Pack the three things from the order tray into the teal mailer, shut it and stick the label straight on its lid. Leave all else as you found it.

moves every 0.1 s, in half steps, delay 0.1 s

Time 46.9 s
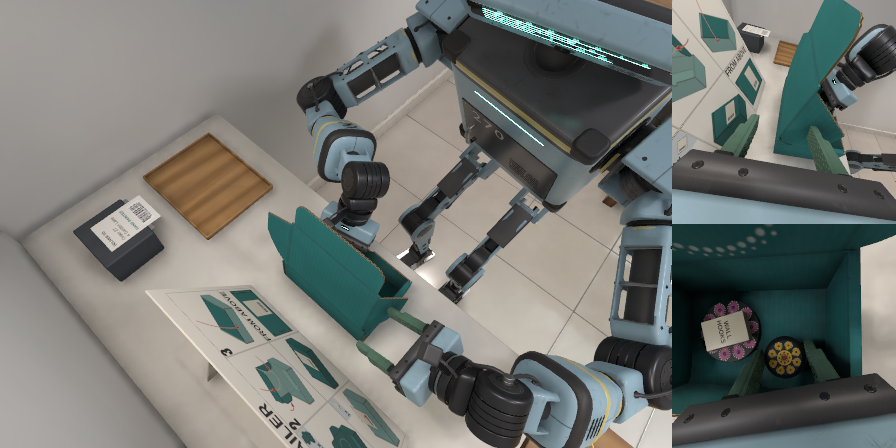C560 R511700346479591465414500552054e503671435 L525664301438551560570500571067e631661282

L459500539
L459500532
L466502525
L478502514
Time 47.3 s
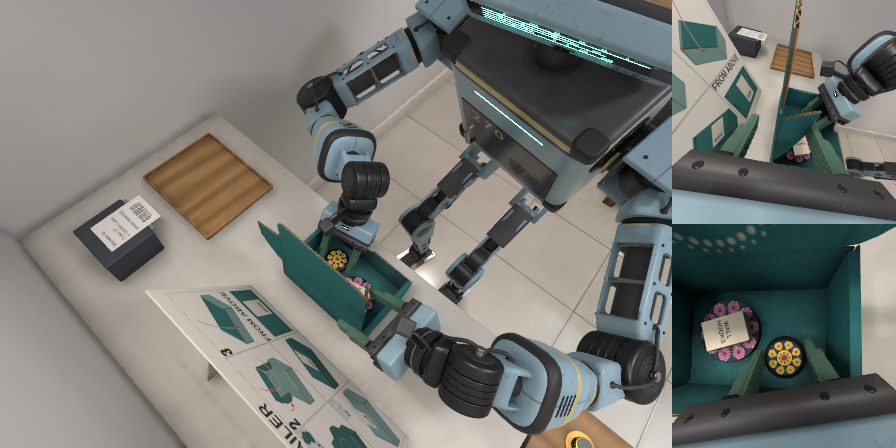C560 R510700346479591465414500552054e503671435 L518663309439551561570500571068e624662284

hold
hold
L498502498500500502460
L498502498500500502460
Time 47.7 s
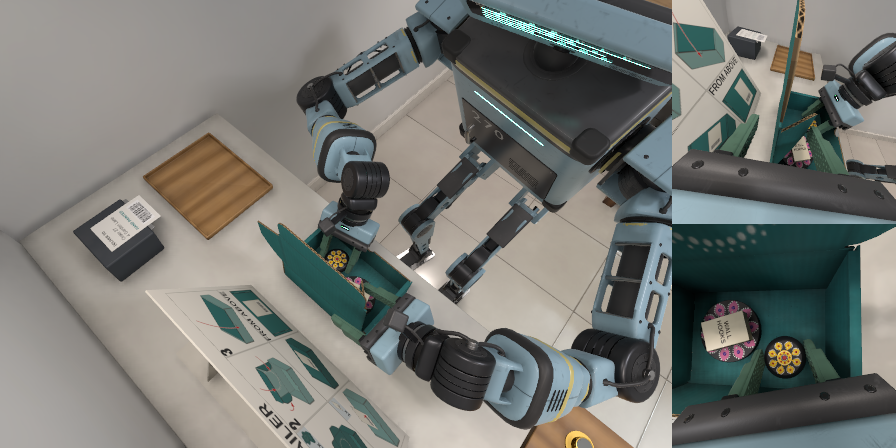C560 R510700346479591465414500552054e503671435 L516663310438551560570500571067e622662285

L498502498500498500460
L497502496500498498460
hold
L498502498502500500500
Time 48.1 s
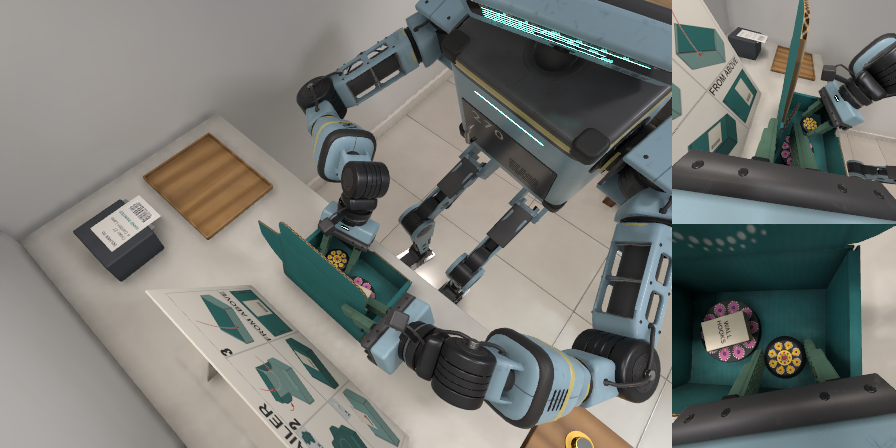C560 R510700346479591465414500552054e503671435 L516663310438551560570500572011e622662285

L498502498502500500497
L498502498500500500500
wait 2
R500514502
R500508502504500499510
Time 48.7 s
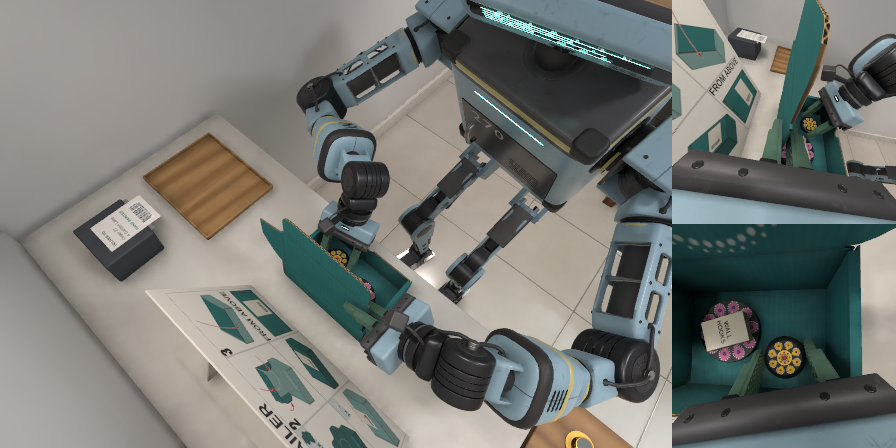C560 R510700346479591465414500552054e503671435 L516663310438550560570500572008e622662285

R500506500504500499509
hold
hold
R498494500
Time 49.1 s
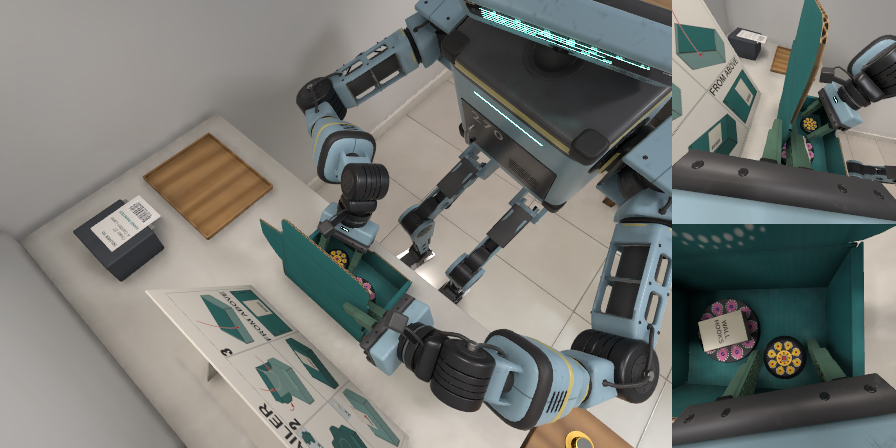C560 R511700346479592467414500552063e503671435 L516663310438550561570500571008e622662285

R498474500
R498450498
R497422496
R495402497500500500460
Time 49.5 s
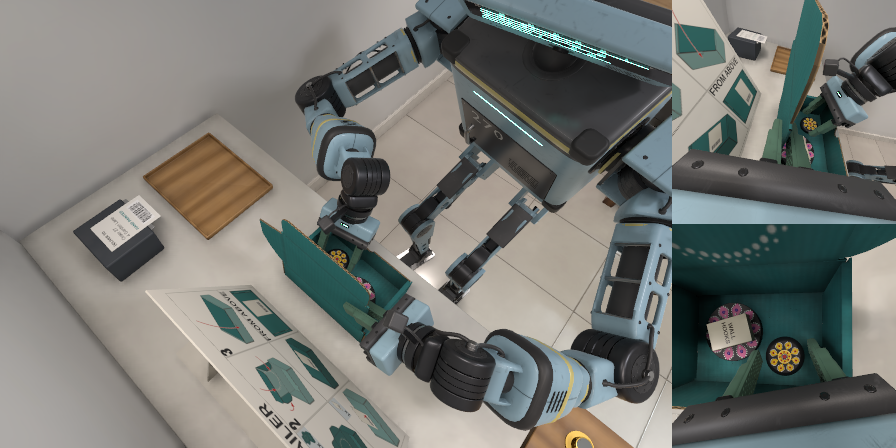C560 R510695346479592466414500552063e502668433 L516663310438550561570500571007e622662285

R483408509494490501460
R468426522488480502460
R456452535484474503460
R453474540483470505466
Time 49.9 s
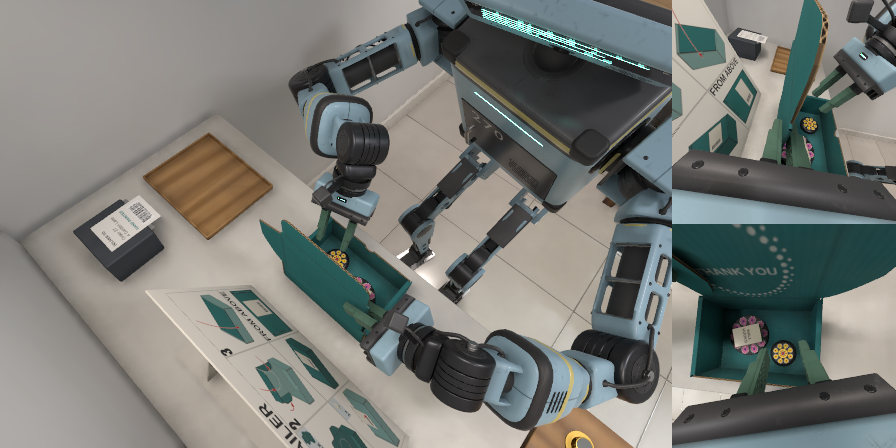C560 R506675348481590461411501545034e498660435 L516663310438550561570500571007e622662285

R449486542483468505500
R449486542481466506500
R451486540480466504500
R452486536482468503500
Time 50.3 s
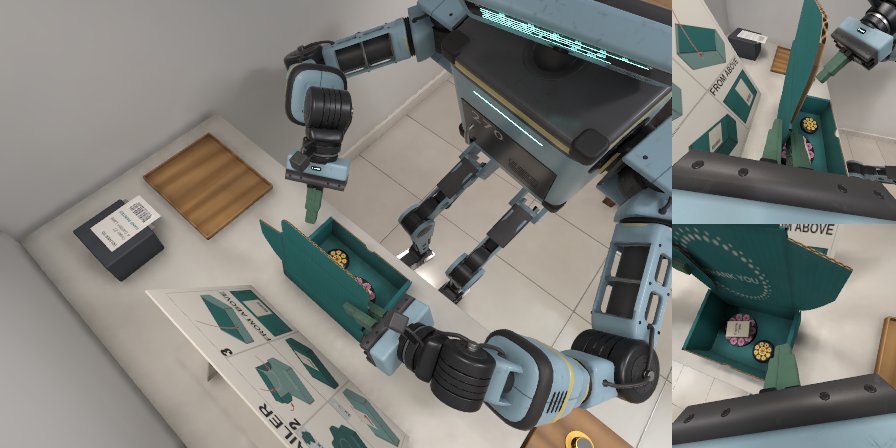C560 R496671357489583445402502522000e495660454 L516663310438550561570500572007e622662285

R450486524482468503500
R449488512482466503500
R449488500484466501500
R449490489485466499500
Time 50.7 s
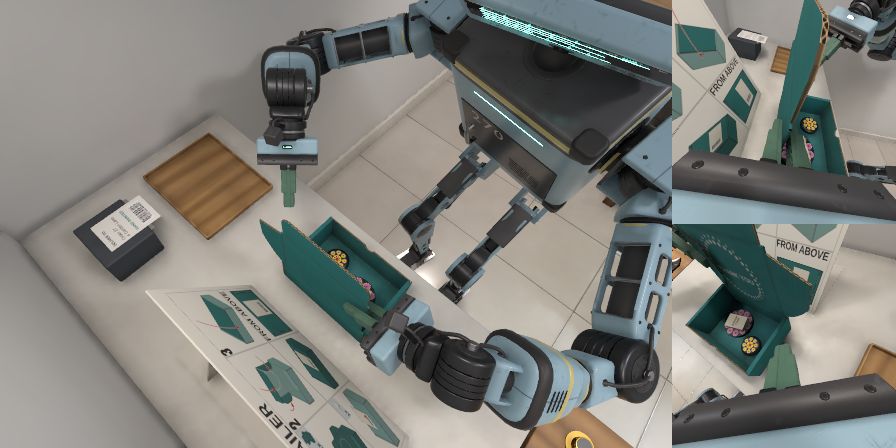C560 R485667362503575434400501496000e495661466 L516663310438550561570500572007e622662285

R448490475487464498500
R447490467487466498500
R450490461487466498500
R457494457490468500500
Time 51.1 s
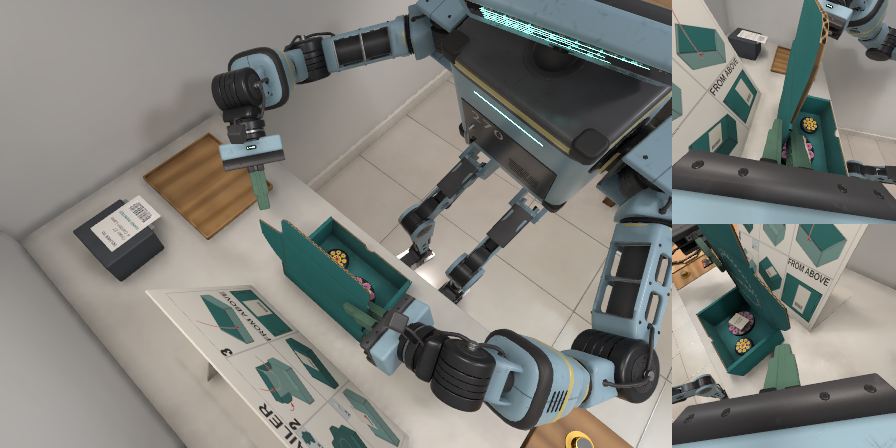C560 R474665358523567430405502470000e494659458 L516663310438550560570500572007e622662285

R484496440492476500500
R515500428494486499500
R536502454
R546500493500504502500
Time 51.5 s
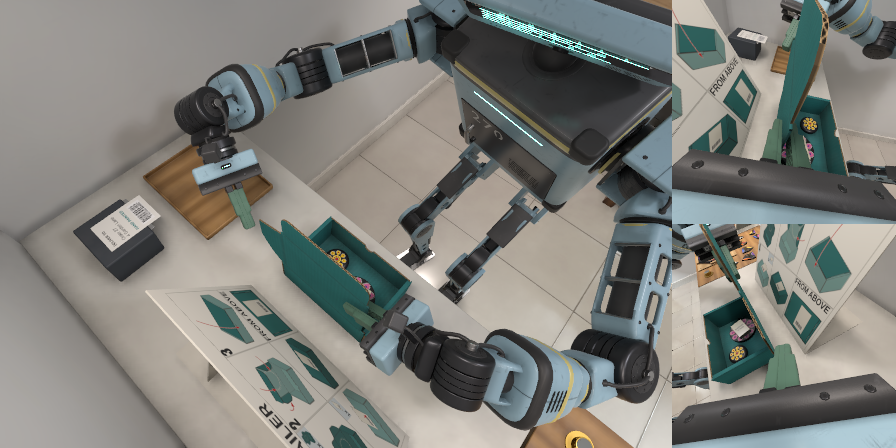C560 R471664345538561431412500452000e495655440 L516663310438550561570500572007e622662285

R549500521500512500500
R550500529500516498500
R555500520500516498500
R556500508500516500500
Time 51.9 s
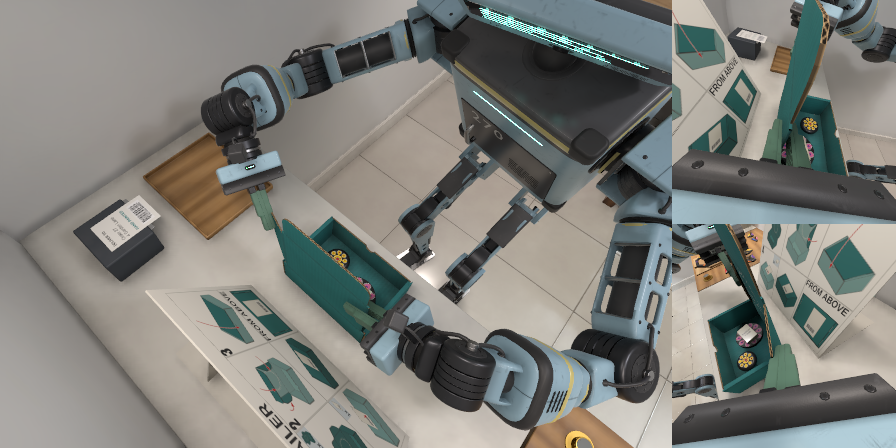C560 R480664348532562428409500459000e495660449 L516663310438550561570500571008e622662285

R556500493500514500500
R548500487500512498500
R531502490500508498500 L500502502495496505500
R516504499 L503504506490496510500
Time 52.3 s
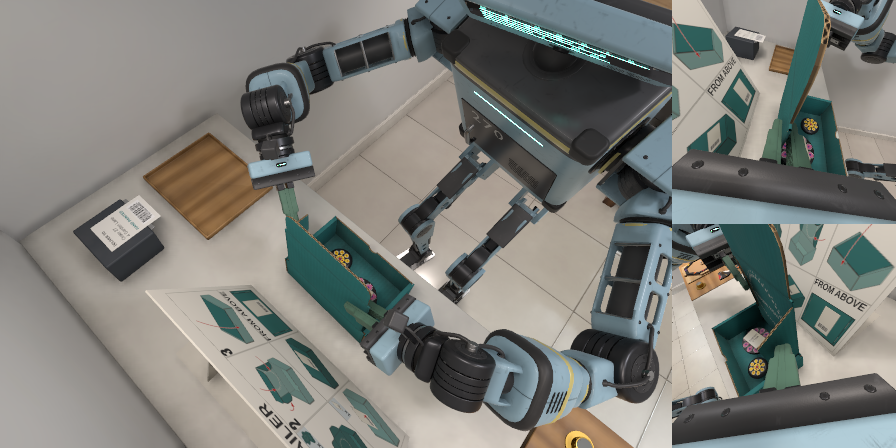C560 R491664347523562425404500470000e496664454 L516663310439550561571500570008e622662285

R512506508 L508504511483496518500
R515510515 L511506516476498523500
R516512517 L514508518474498525500
R516514517 L516510519472498526500
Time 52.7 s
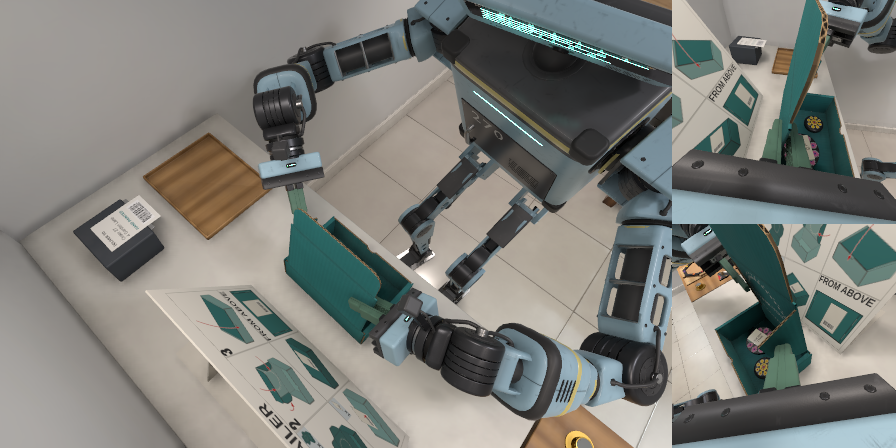C560 R494665349522562425404500472000e496665457 L518664312433550555570517570008e628664284

R515518515 L516512517472498526500
R515520515 L516512517472498526500
R515522515 L514514518472500526500
R513522516 L514516518472500526500
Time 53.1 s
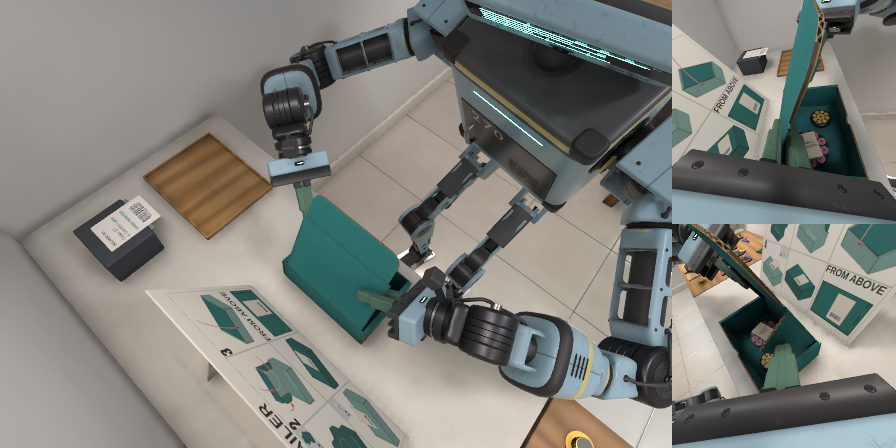C560 R498669353522562425404500472000e498667462 L522665316423546544563543564008e636667283

R513524514 L514518518474500525500
R512524512 L514520518474500525500
R510524510 L511520516476500523500
R508522509 L511518514477500521500
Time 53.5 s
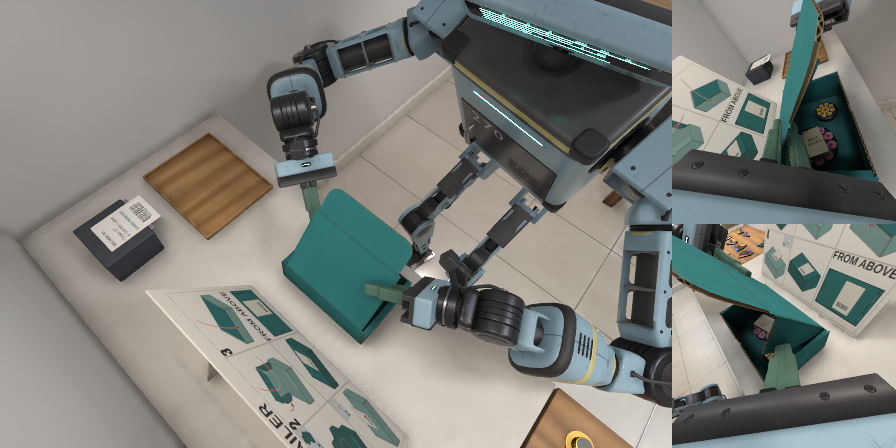C560 R501674356522562425404500472000e499670466 L525668319415539535553566553008e644671284

R507518505 L508514511481502516500e521508504
R505514503 L505512507486502513500e515504501
L503508506493500507500
R500502500
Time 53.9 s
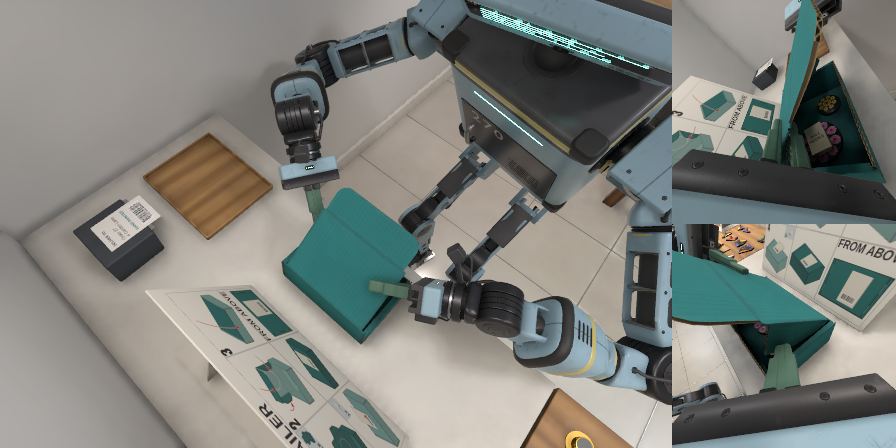C560 R502678357522562425404500471000e500672469 L526671321411533531544579543008e648673285

R500500500
hold
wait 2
R490484512502502500500
R483466528506506501500
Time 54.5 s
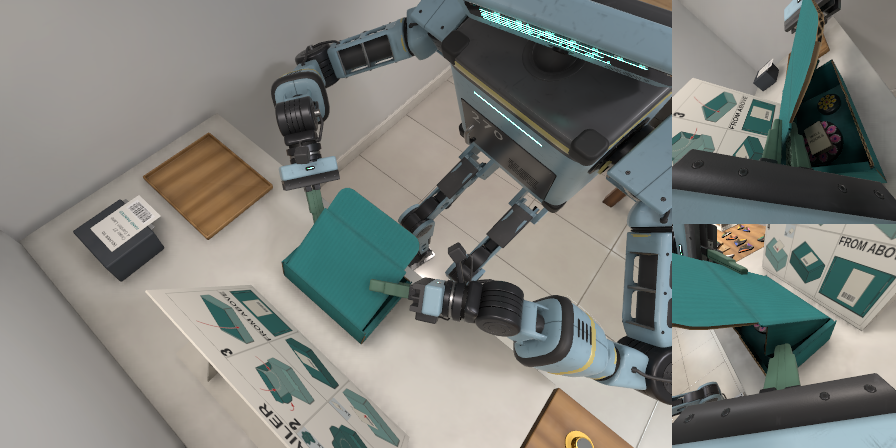C560 R502679357522562425404500472000e500672469 L527672321410532530543580542008e649673286

R486442535509510502500
R495426536509510502500
R511414526
R531412510504502499500
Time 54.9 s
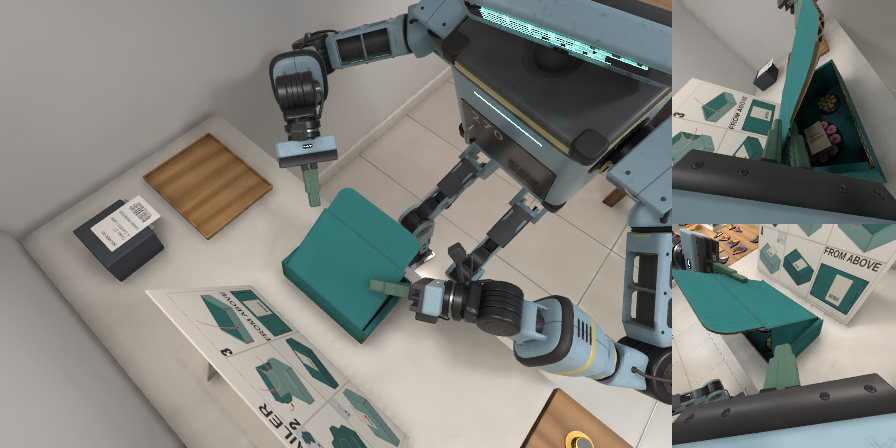C560 R500667364517566427403500478000e497665472 L527672322410532530543580542008e649673286

R550428486504502499500
R562450464502506500500
R571476448504508499500
R576492439504510501500
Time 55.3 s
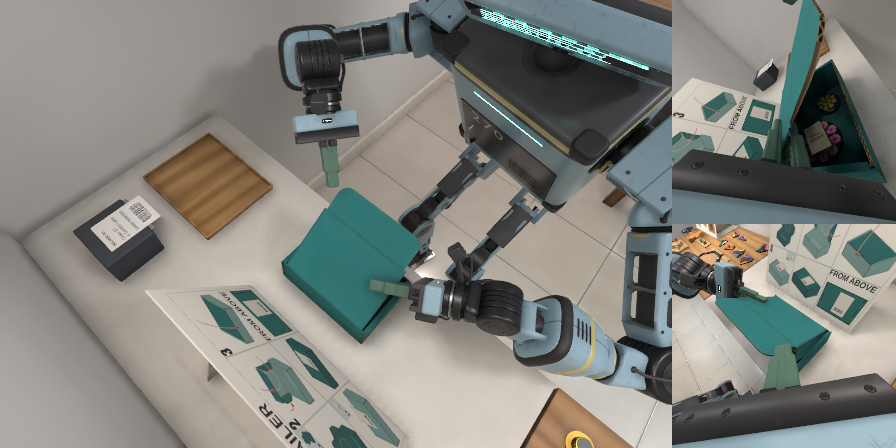C560 R509651362514568428402500481000e494658464 L527672322410532530543580542007e648674286

R575500435504510501500
R573502433504512501500
R568504430502516500500
R562506429502518500500
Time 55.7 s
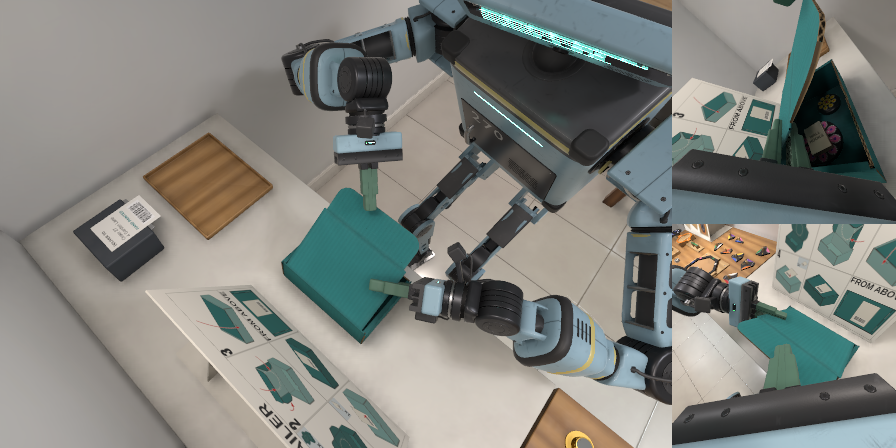C560 R525650348508570429401500489000e494655443 L527672322410532530543580542007e648674286

R546508440502516500500
R533508459500512500500
R527516491
R526528517500502500500 L500502500
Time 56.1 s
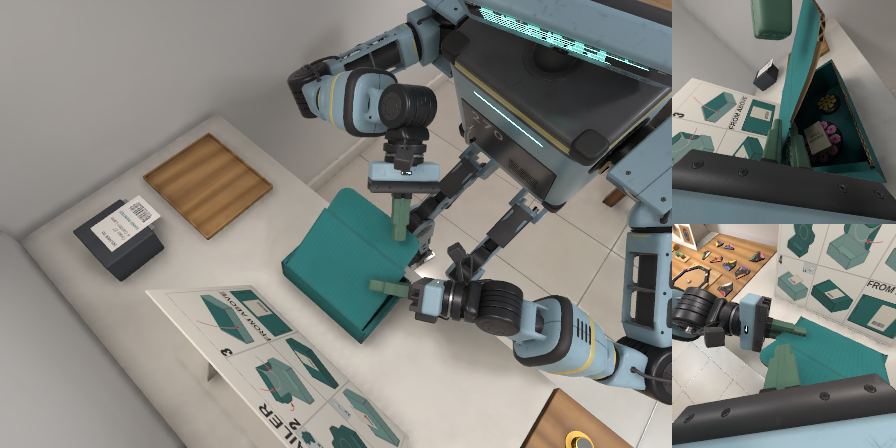C560 R536652335499571430400500501000e499653426 L527672322410532530543580542007e648674286

R523546526 L500502500498500502500
R521558523500500500500 L500502500497500505500
R512566512 L500500498497500505500
R500566502 L500496500497500505500
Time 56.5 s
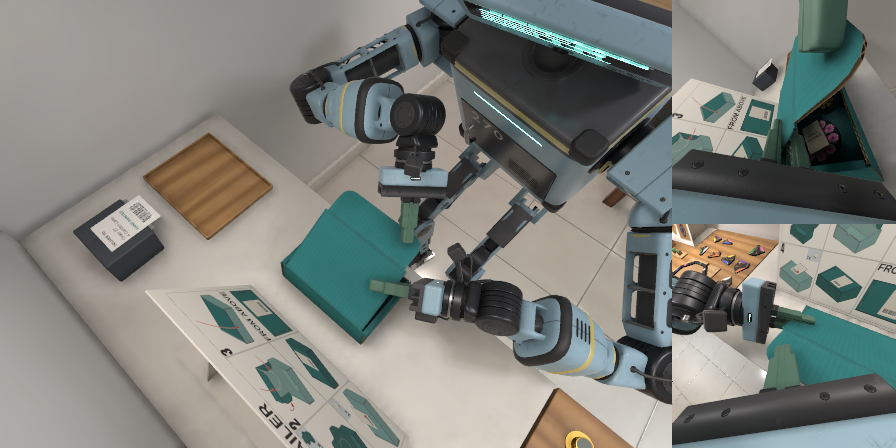C560 R541660339498570429400500503000e500659429 L527673322410532530542581541008e649674286

R490562492
R483554485 L500496502
R482542481 L500496500502500502500
R482532483 L500496500
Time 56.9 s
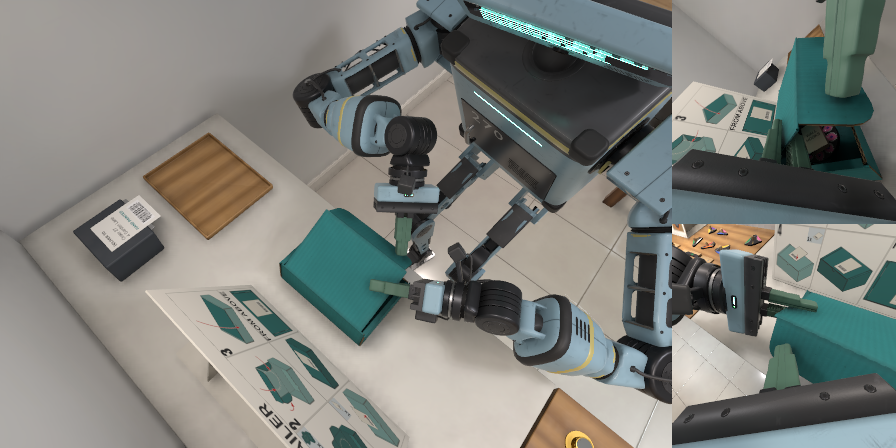C560 R539672337498570429400500502000e501666433 L527673322410531529541583538008e649674286

R485522485
R486516489
R490510492
R493508495
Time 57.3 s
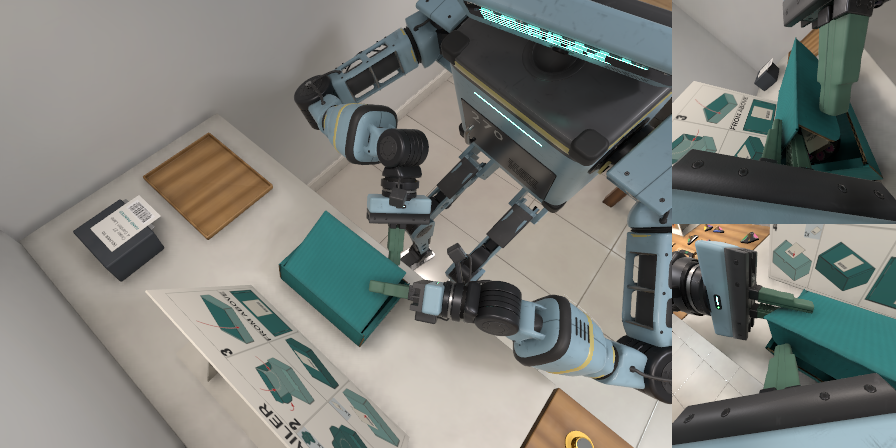C560 R537676334499570429400500502000e502668433 L527673321409531529541583538008e649674286

hold
hold
R491510494 L503502506499500504500
R486514490500498500500 L505504507495500507500
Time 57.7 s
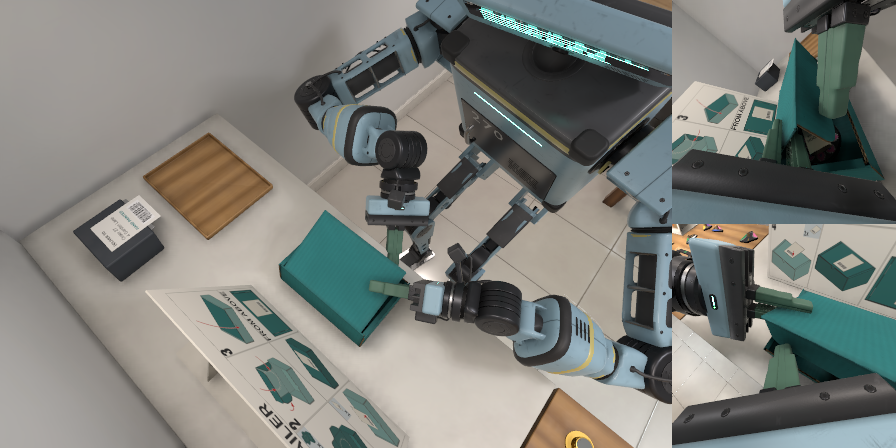C560 R536676334499570429400500502000e502668433 L527673321409530529540583538008e649674286

R491516496 L506508509490502512500
R501516504 L508512511487502515500
R506514509 L508516511485502515500
R503512507 L508518509485502515500
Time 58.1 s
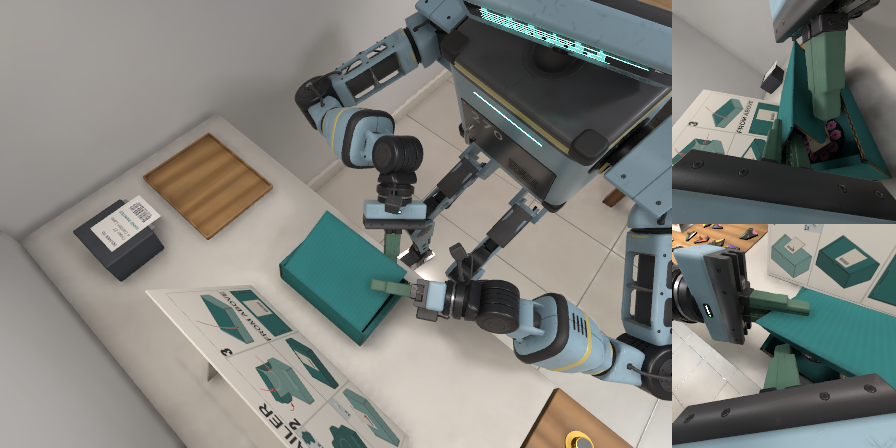C560 R536679334500571429400500501000e502669434 L527674322406524526532590530007e652677288

R501508504 L505518507486502513500
R499502504 L505518507489500508500
R495486515
R486466525e481476520 L503512504498502500500
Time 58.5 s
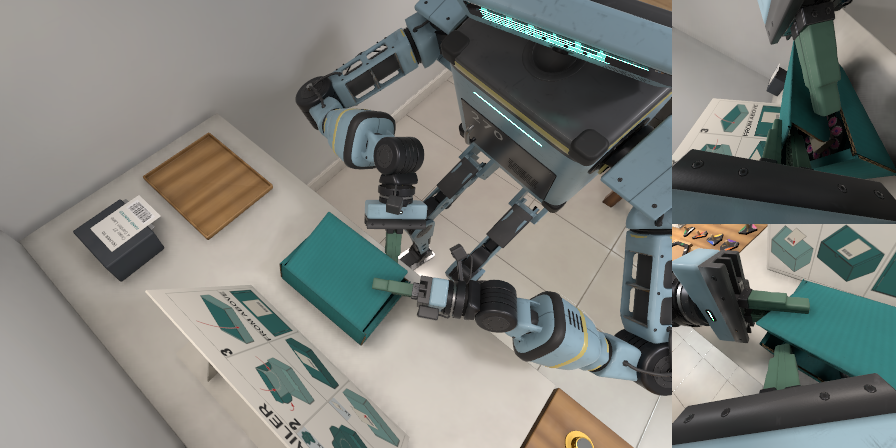C560 R537681336500571430400501501000e503671435 L528676323405518524524595522008e654681291

R471442530500498502500
R454432525
R433456503504492501500
R427492481508484500500
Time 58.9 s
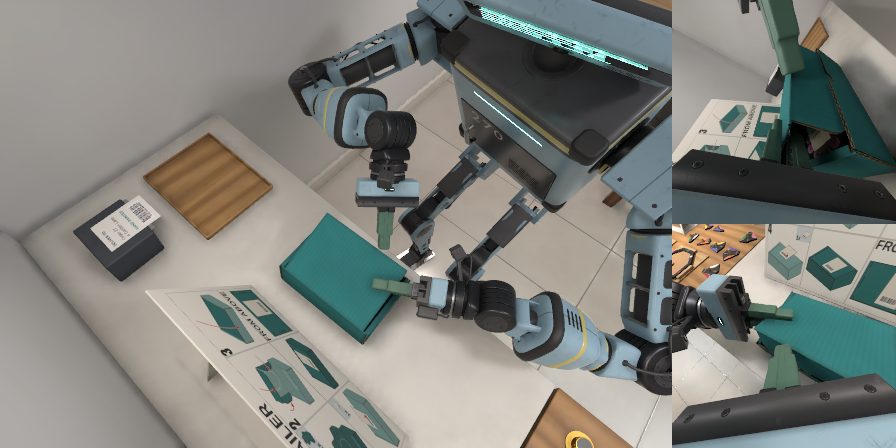C560 R530670341500571430400500499000e498664440 L528677324405519525524595522008e654681291

R445514480506486501500
R469520488502492500500 L502504500500500500508
R487514494
L500500500
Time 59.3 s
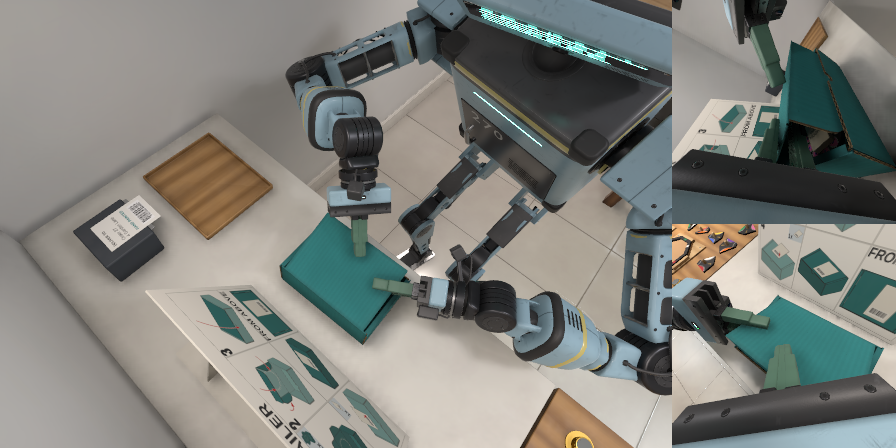C560 R520672338507574433400500490000e497661441 L529678324405519524524595522016e655681291

R498504500
L502498500
R498504500502500502500 L519496494
L541492490
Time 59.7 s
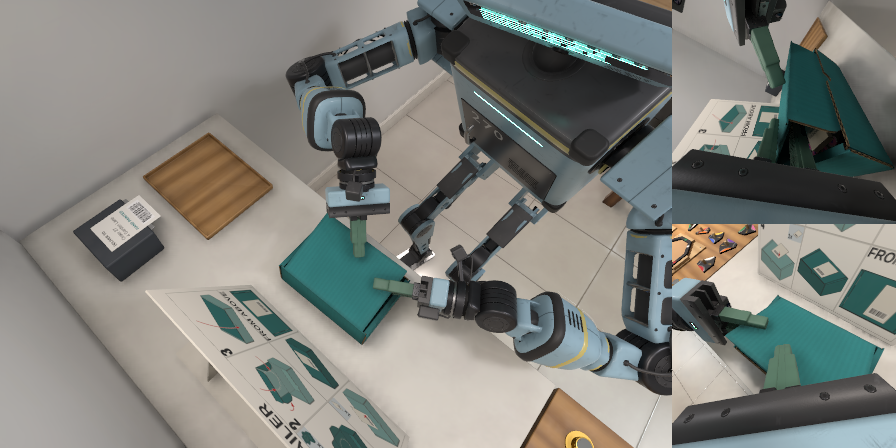C560 R520672338507574433400500490000e497661442 L529677324405519525524595522016e655681291

L556490485
L558488485502500500484
L544488485509494494500
R502506502 L524490487516488487500
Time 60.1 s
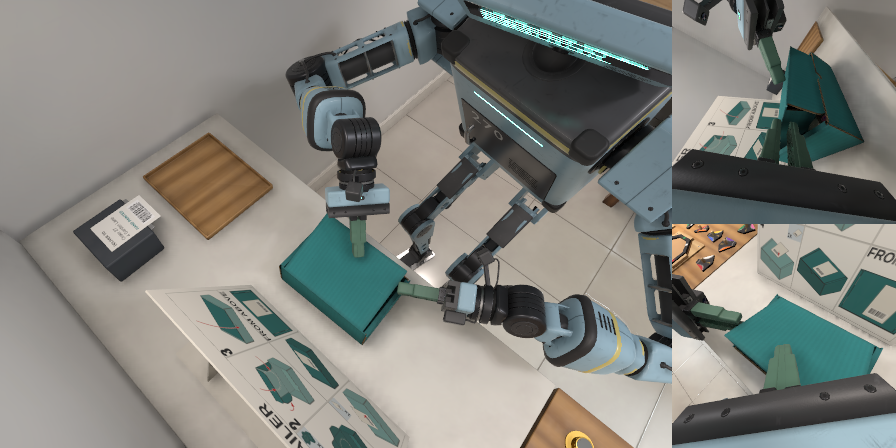C560 R520672338507574433401500490000e497661441 L541675320405519524524594523003e666675289

R505522505 L502492491521484484500e495512507
R508540509 L489492494525482481500e475522509
R507546507 L485492495525482481500
R505544505 L485494495524482479500
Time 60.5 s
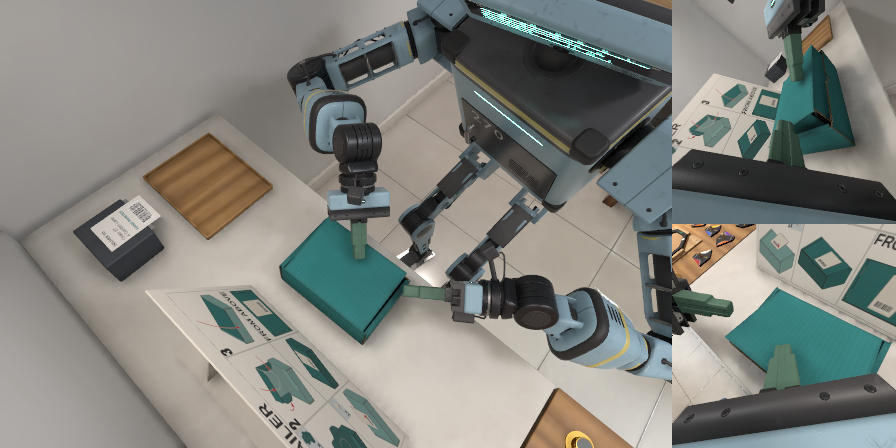C560 R521678339506574433400500490000e497663443 L541673319405528516532585542000e667677290

R505538503 L484494493526480479500
R505530503 L487492494527480481500
R502516502 L487494496525480481500
R502510502 L487492494525480481500
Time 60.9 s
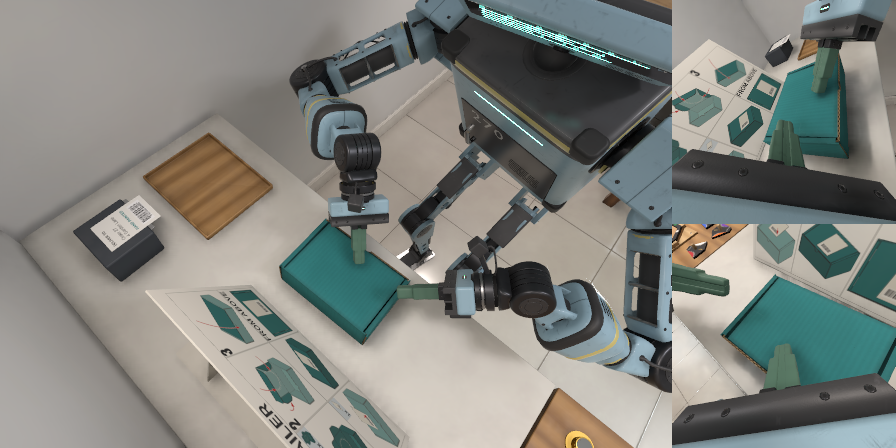C560 R521684339506574433400499490000e499667445 L538671318408539509536569562000e657682292

R500490498 L485494495526482479500
R491468498502500500540 L485494497526482479500
R460452506500496510540 L487494496525482481500
R430458519500492520540 L487494496525480481500
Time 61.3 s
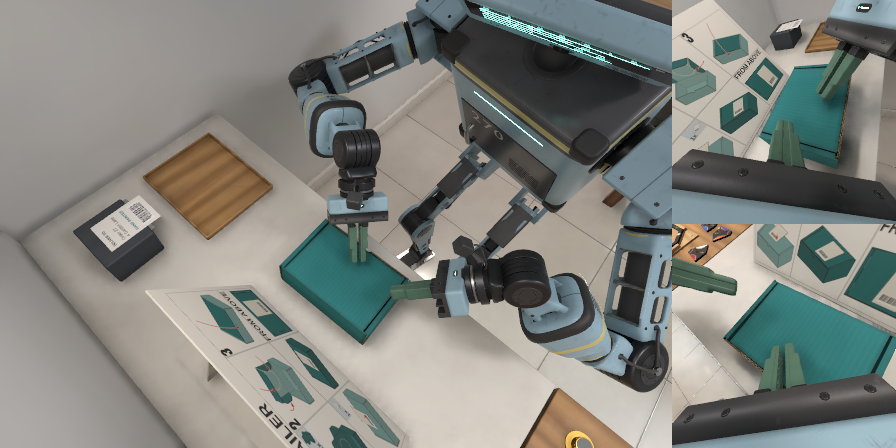C560 R520680339506574433401498490013e498666445 L535670317414551506535550579000e646683292

R408474530497492527528 L487494498524480479500
R399492536497490529500 L487492498524482479500
R395500538498488531500 L487492498525482481500
R395500538498488533500 L487492496527480481500
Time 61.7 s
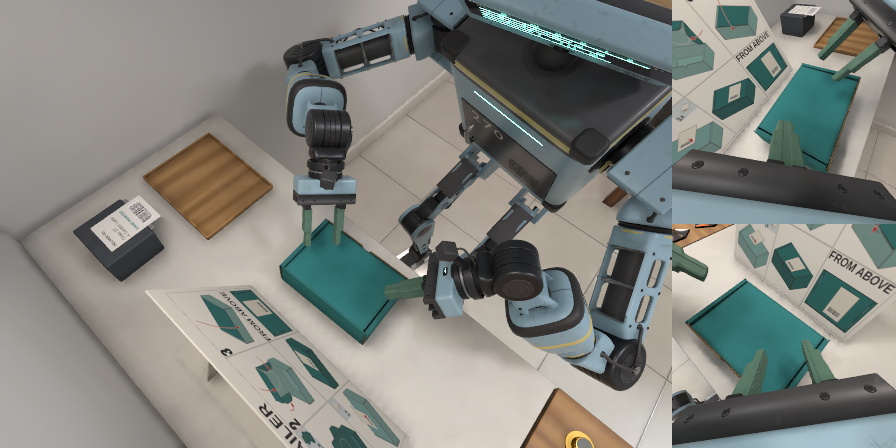C560 R503675345497574433403481484048e494659453 L533669316421561505530531590000e635681293

R397500536498490531500 L487494498527480481500
R395498536496490531500 L489494498525482481500
R395500538496490533500 L492494500521486484500
R397500538498490533500 L492494500516488487500
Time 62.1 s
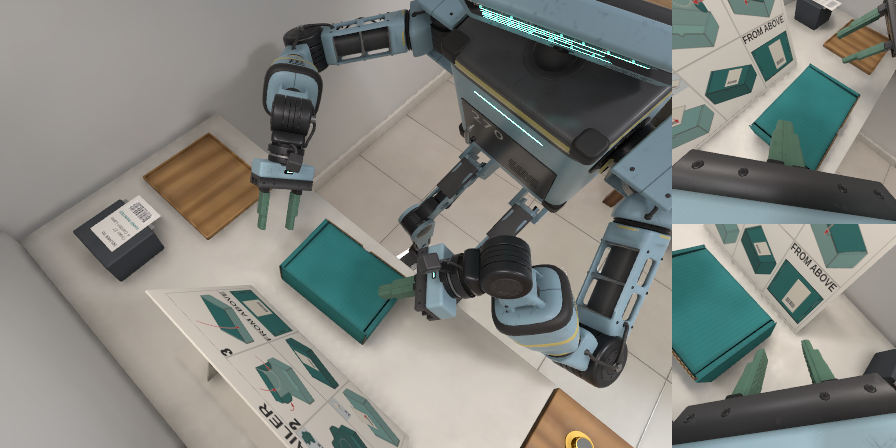C560 R477675354484570430414456475048e494656465 L530667316431572508517506598000e625679294

R397498536498490533500
R397498536498490531500
R397498538498490531500 L500500500500500500500
R397498538498488533500 L500500500
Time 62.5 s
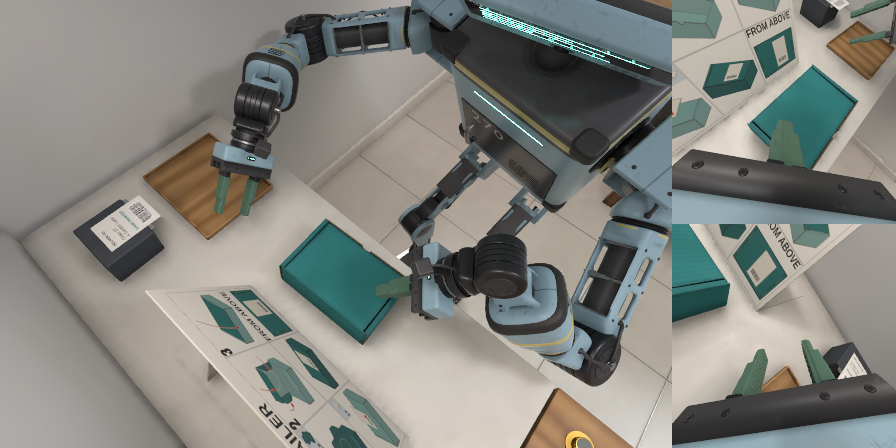C560 R455675363474564428429437469048e494655472 L529666316434574509514500599000e621677294

R395498538498488533500
R397498536498490533500
R399498536498490533500
R403498535498490531500
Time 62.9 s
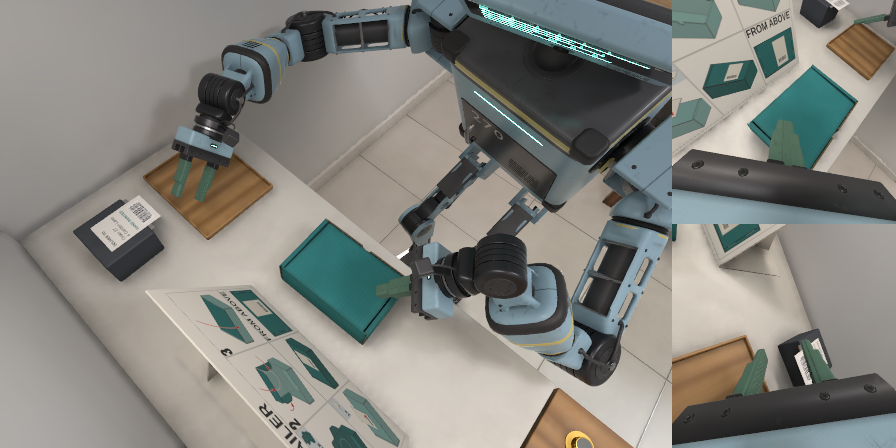C560 R432674371467556424449421465048e494654474 L529666316434574509514500599000e621677294

R422498529499492525500
R447498520499496518500
R471498510500498510500
R487500505
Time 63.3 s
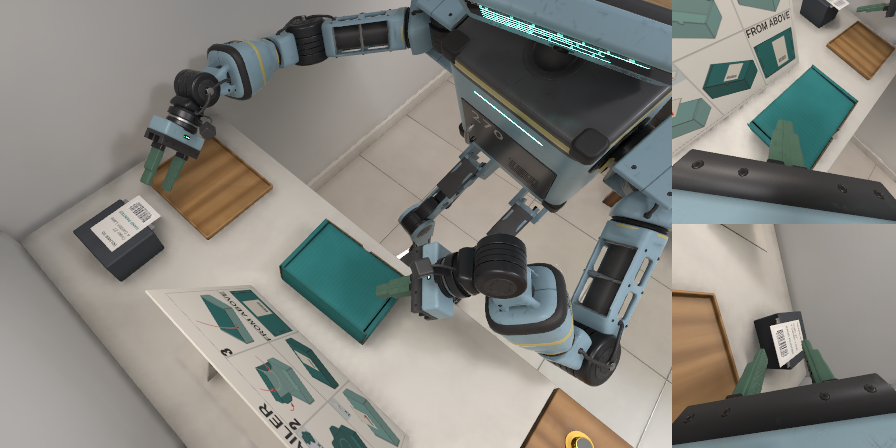C560 R417674376463549421465414463048e494655471 L529666316434574509514500599000e621677294

R496500503500500502500
hold
hold
hold
hold
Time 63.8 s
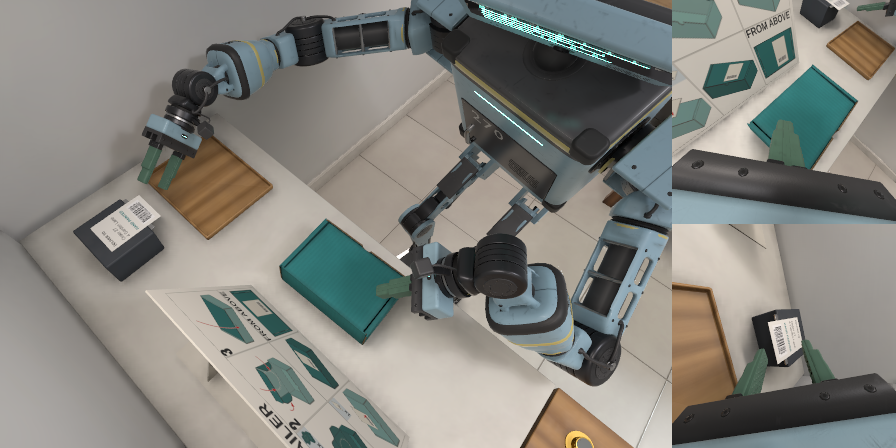C560 R416674377462549421466414463048e494655471 L529666316434574509514500599000e621677294

hold
L502500502
hold
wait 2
R497516494493500505491
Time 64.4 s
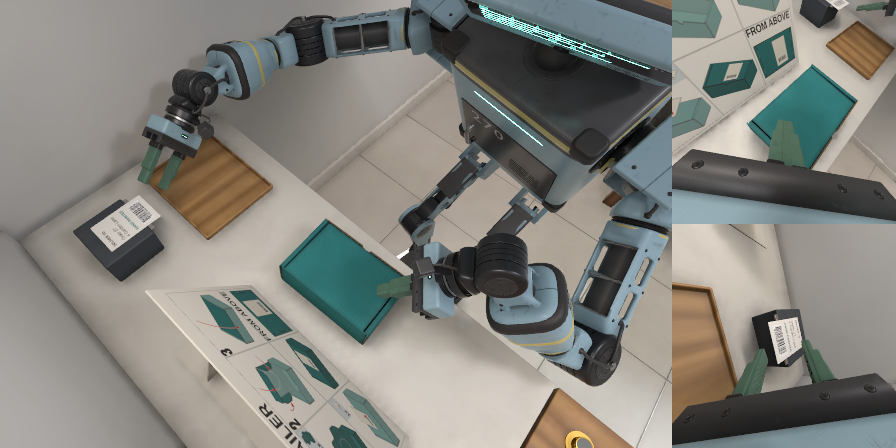C560 R416674377462549421466414463048e494655471 L530666316434574509514500599000e621677294

R495530487486500513500
R492538479486500513500 L500500500
R488530472488500510500
R485520466
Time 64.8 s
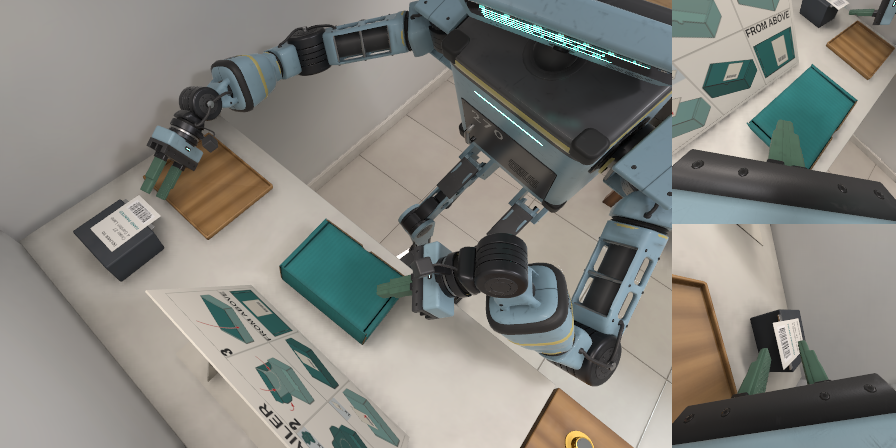C560 R415680374459539417473408470039e495660469 L530666316434574509514500599000e621677294

R483510467498500502500
R490500478
R497500493
hold
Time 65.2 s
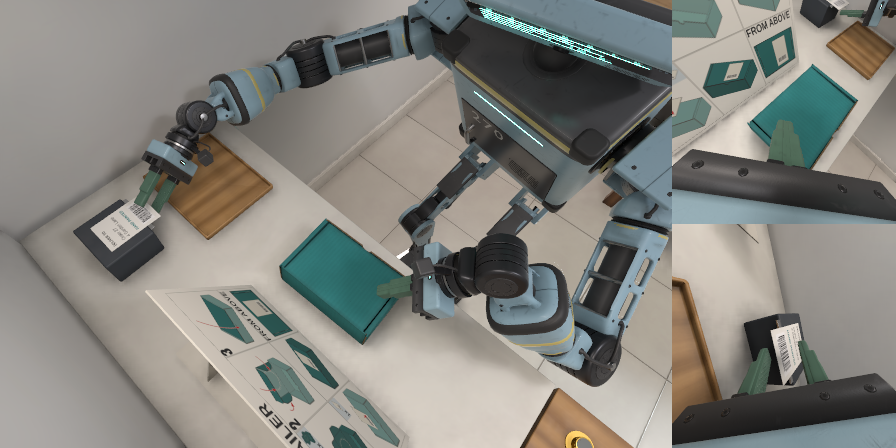C560 R412682368459536417475407472039e495663461 L530666316434574509514500599000e621677294

R500500502500500500461
hold
hold
hold
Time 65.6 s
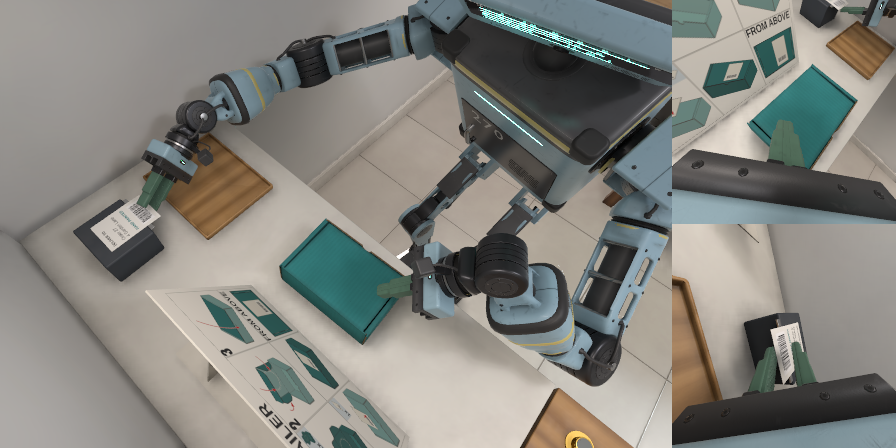C560 R412682368459536417475407472015e495663461 L530666316434574509514500599000e621677294

hold
hold
hold
hold
R502488502500500500500
